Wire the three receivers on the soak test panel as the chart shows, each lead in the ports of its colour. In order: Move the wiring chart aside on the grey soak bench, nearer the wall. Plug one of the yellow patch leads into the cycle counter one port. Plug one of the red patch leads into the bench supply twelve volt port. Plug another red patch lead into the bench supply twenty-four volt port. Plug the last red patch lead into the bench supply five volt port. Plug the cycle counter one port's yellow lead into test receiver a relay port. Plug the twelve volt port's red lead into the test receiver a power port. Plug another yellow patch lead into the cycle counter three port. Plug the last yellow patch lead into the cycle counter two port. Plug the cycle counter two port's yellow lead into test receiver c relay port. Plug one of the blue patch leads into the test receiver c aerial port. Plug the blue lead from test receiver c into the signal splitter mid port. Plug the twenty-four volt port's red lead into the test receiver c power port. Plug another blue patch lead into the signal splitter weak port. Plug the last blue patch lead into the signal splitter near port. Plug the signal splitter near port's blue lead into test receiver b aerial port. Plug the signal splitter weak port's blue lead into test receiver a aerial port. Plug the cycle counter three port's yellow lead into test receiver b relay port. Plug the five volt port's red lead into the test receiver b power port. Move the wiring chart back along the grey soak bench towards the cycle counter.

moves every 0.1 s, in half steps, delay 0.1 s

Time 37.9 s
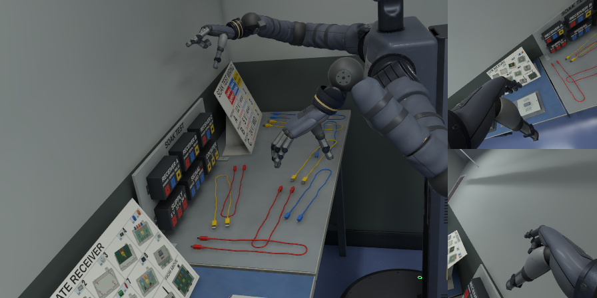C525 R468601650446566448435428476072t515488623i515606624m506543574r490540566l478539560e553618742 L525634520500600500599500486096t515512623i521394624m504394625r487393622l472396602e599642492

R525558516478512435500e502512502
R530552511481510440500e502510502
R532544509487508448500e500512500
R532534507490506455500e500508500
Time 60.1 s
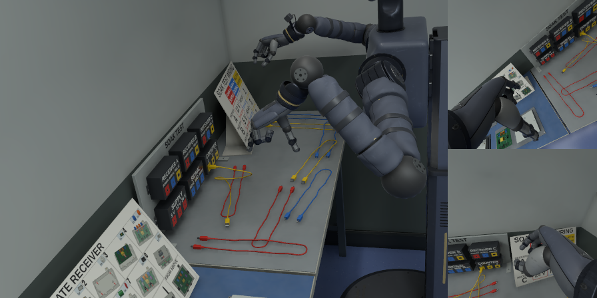C525 R514636731445575463428479566013t515527624i515566626m506544574r490540566l479539560e628635763 L509634539500600500595500469072t515512623i515394624m506456574r490460566l479461560e575643498

L495508515502500499500t500490501i500509501e489508504
L492520535506500498500t500487501i500512501
L483528557517500494500t500485501i500516501
L478538574529498492500t500487500i500514500
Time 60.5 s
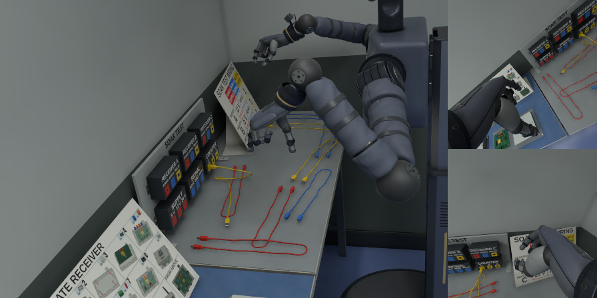C525 R515636731445575463428479566013t515527624i515566626m506544574r490540566l479539560e628636763 L508636542501600502595500469059t515503624i515403625m506456574r490460566l479461560e573645499

L475544584534498489500t500487500i500513500
L476546586536498489500t500486500i500513500
L476546586538498488500t500487500i500513500
L476548586539498490500t500490500i500512500
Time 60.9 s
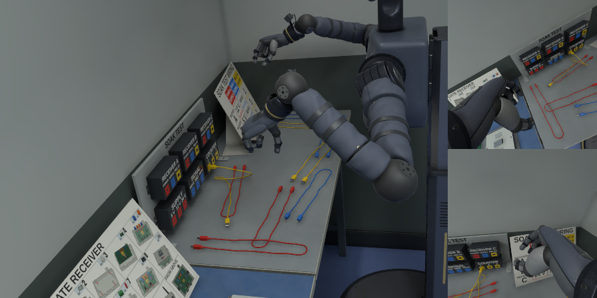C525 R514636731445575463428479566013t515527624i515566626m506544574r490540566l479539560e628635763 L503645560509597524595499469033t515487624i515421625m506456574r490460566l479461560e572645499

L477548587537496491500t500492500i500506500
L477548589537496491500t500493500i500504500
L478548591539496490500t500497500i500503500
L478550591539494490500t500500499i500501500e477500506
